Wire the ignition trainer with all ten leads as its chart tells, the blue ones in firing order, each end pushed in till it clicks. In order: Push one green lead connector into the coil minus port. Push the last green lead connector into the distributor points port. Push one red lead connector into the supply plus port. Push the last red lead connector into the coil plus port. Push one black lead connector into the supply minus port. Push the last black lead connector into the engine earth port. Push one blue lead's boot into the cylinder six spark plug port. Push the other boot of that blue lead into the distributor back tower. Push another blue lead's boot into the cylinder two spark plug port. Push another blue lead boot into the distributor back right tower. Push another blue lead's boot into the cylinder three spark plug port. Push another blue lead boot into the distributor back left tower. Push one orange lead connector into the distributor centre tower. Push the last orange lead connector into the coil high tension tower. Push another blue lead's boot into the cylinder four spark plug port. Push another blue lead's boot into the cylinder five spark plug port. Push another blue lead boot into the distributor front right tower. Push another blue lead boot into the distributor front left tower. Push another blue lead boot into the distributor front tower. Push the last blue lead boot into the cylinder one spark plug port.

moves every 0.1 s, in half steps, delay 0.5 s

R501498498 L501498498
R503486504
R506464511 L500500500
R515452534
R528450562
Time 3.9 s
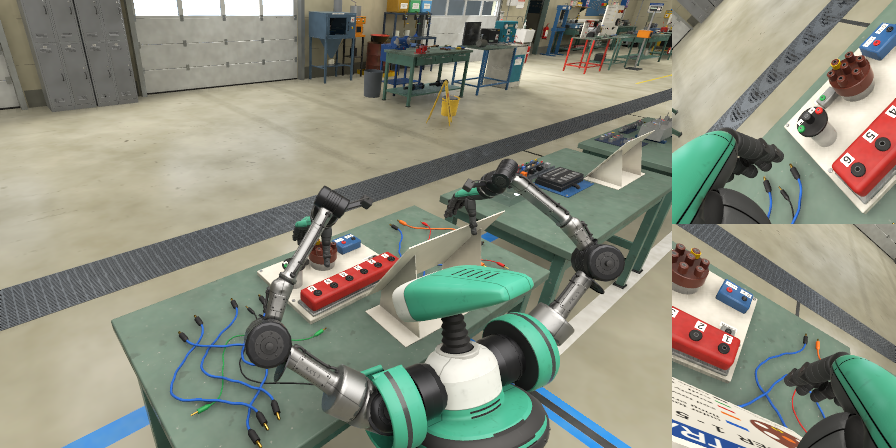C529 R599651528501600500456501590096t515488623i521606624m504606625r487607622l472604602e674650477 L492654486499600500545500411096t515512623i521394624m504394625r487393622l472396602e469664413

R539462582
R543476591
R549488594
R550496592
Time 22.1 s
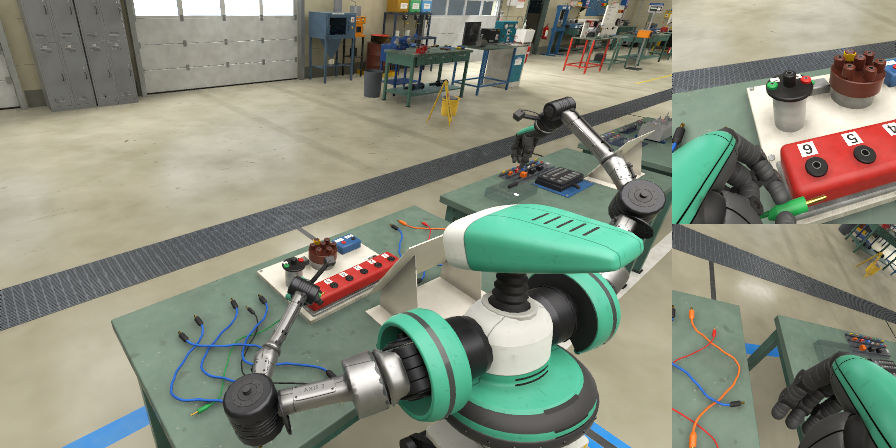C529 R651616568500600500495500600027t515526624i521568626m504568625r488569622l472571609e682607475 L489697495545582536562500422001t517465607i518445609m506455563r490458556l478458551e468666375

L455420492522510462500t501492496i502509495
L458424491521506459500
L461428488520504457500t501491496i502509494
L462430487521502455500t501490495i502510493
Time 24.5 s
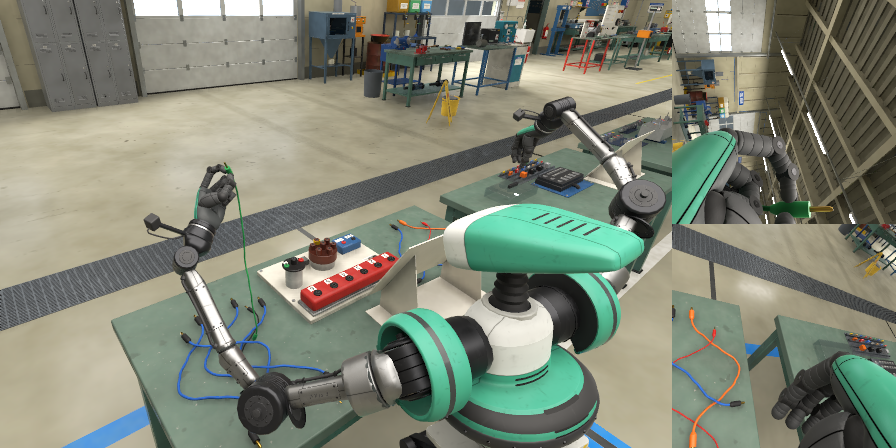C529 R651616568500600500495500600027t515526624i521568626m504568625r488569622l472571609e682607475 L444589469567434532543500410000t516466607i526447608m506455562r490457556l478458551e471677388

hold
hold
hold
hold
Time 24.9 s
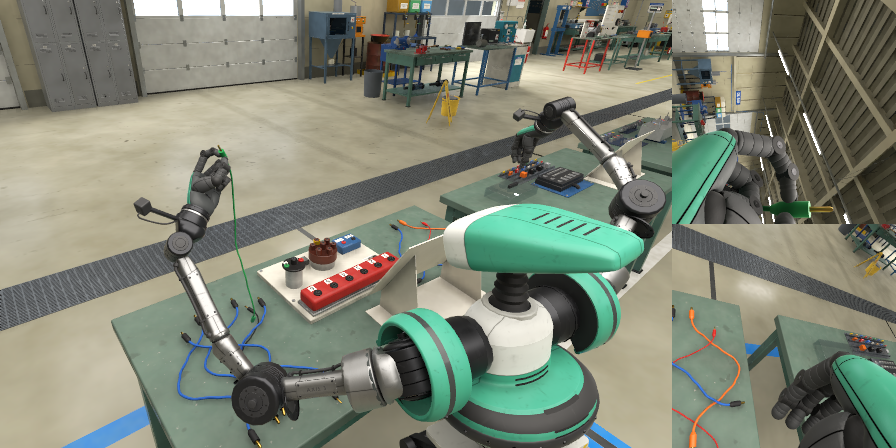C529 R651616568500600500495500600027t515526624i521568626m504568625r488569622l472571609e682607475 L444582467567433532543500410000t516466607i526447608m506455562r490457556l478458551e470674389

hold
hold
hold
hold
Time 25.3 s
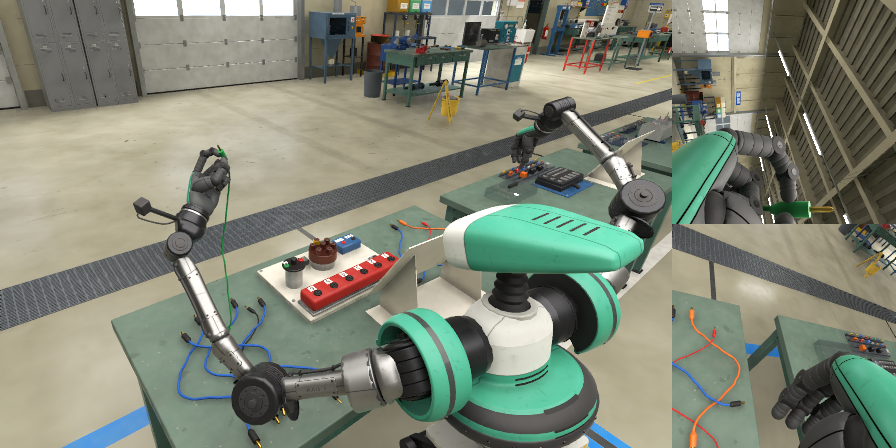C529 R651616568500600500495500600027t515526624i521568626m504568625r488569622l472571609e682607475 L443582467567433532543500410000t516466607i526447608m506455562r490457556l478458551e470674389

hold
hold
hold
hold
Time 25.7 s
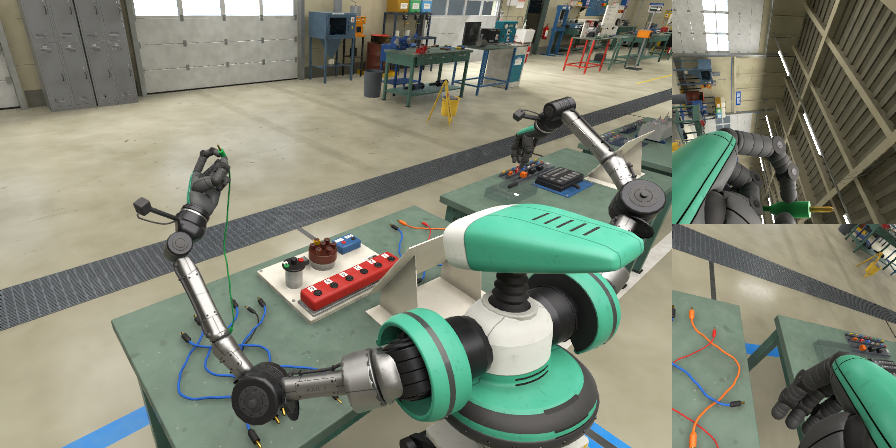C529 R651616568500600500495500600027t515526624i521568626m504568625r488569622l472571609e682607475 L443582467567433532543500410000t516466607i526447608m506455562r490457556l478458551e470674389

hold
hold
hold
hold
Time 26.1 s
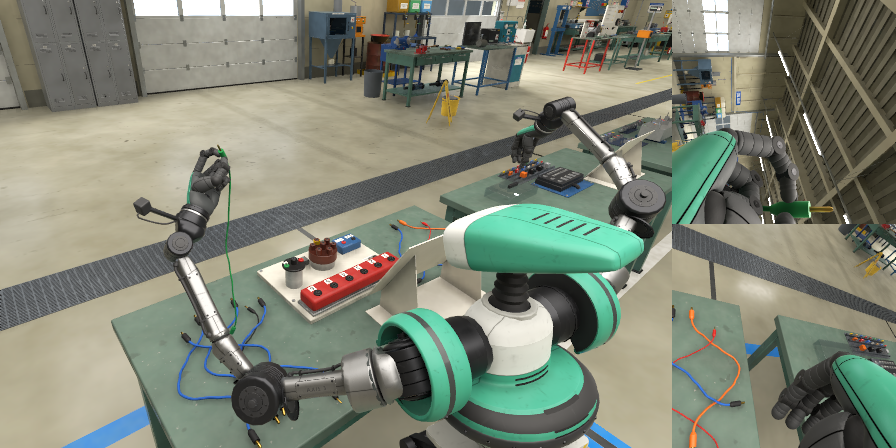C529 R651616568500600500495500600027t515526624i521568626m504568625r488569622l472571609e682607475 L443582467567433532543500410000t516466607i526447608m506455562r490457556l478458551e470674389

hold
hold
hold
L507500494511498505500
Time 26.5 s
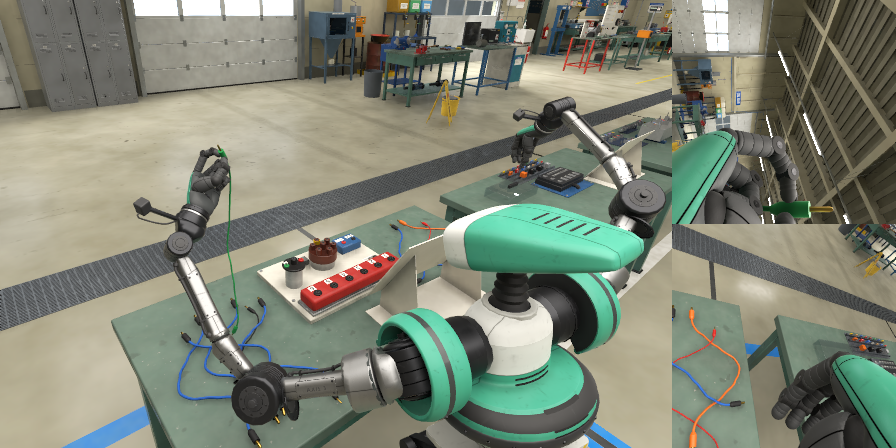C529 R651616568500600500495500600027t515526624i521568626m504568625r488569622l472571609e682607475 L443582467567433532543500410000t516466607i526447608m506455562r490457556l478458551e470674389

L518500486524498511500
L534504474533498515500
L548508463539494521500
L556514460544492523500e534558540
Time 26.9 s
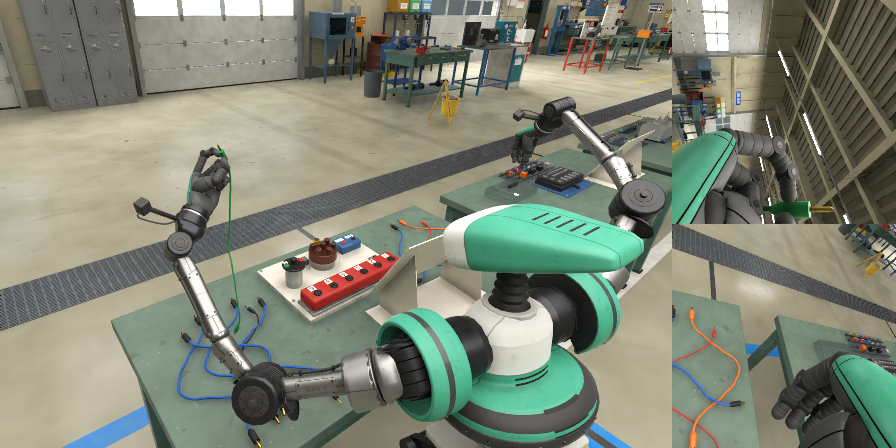C529 R651616568500600500495500600027t515526624i521568626m504568625r488569622l472571609e682607475 L443582467567433532543500410000t516466607i526447608m506455562r490457556l478458551e470674389

L555520462544490523500e538554547
L549528470544486525500
L542532480543484527500
L534536494542482529500
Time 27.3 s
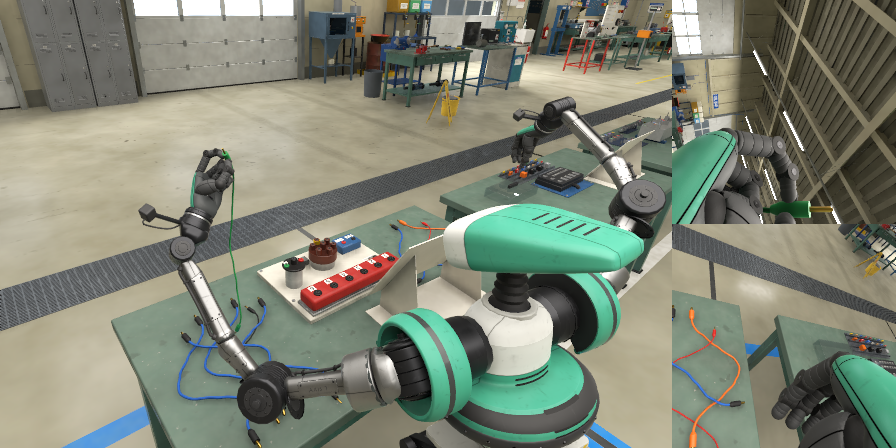C529 R651616568500600500495500600027t515526624i521568626m504568625r488569622l472571609e682607475 L449582463572434522544520412000t516466607i526447608m506455562r490457556l478458551e474683396

L526540501541480530500
L521542508539478530500
L516544514536476530500
L512542517534472531500
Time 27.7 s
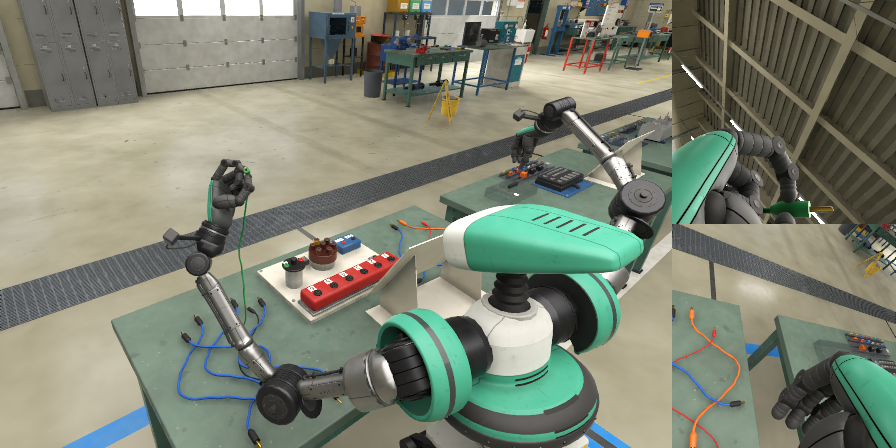C529 R651616568500600500495500600027t515526624i521568626m504568625r488569622l472571609e682607475 L461587455582444509545554428000t516466607i526447608m506455562r490457556l478458551e482693406

L509540519531472532500
L507540523527470532500
L506540525524468533500
L503538526523468535500
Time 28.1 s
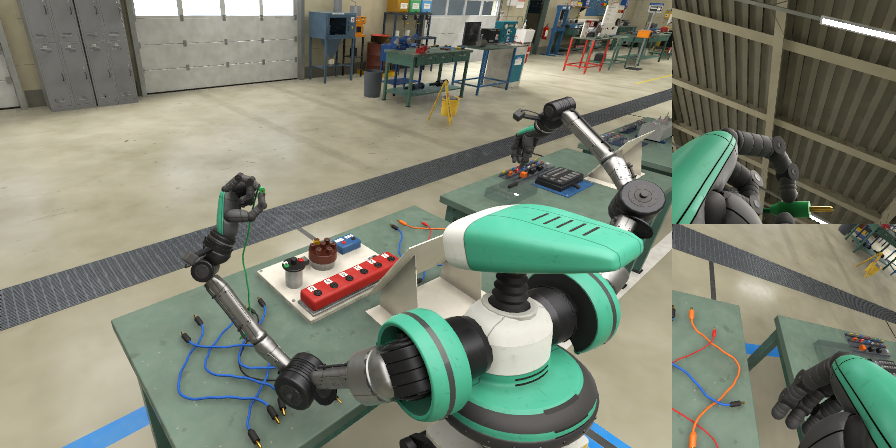C529 R651616568500600500495500600027t515526624i521568626m504568625r488569622l472571609e682607475 L467596456591460508539580455000t516466607i526447608m506455562r490457556l478458551e489694417

L502536528521466534500
L502534528519464535500e486486493
L502532529516464536500e484490488
L502532529512464536500e488494488
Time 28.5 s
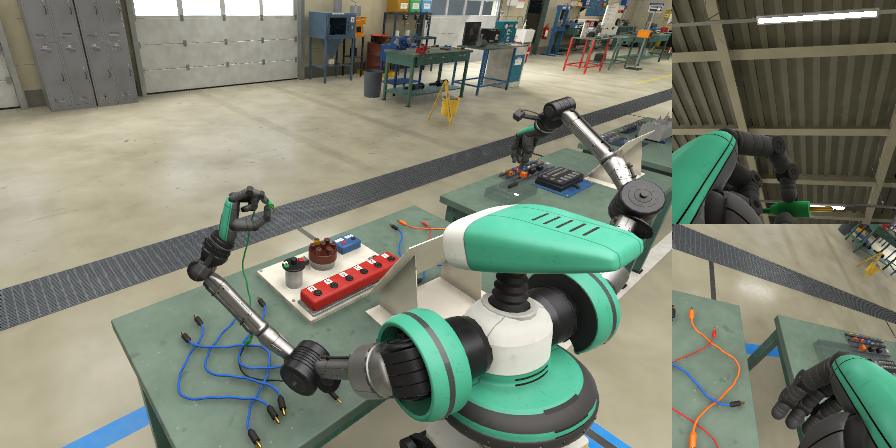C529 R651616568500600500495500600027t515526624i521568626m504568625r488569622l472571609e682607475 L469606461595479522525595481000t516466607i526447608m506455562r490457556l478458551e489691422

L503532530510462536500e493500488
L503530530510460536500
L501530531506460534500
L501530531503460535500
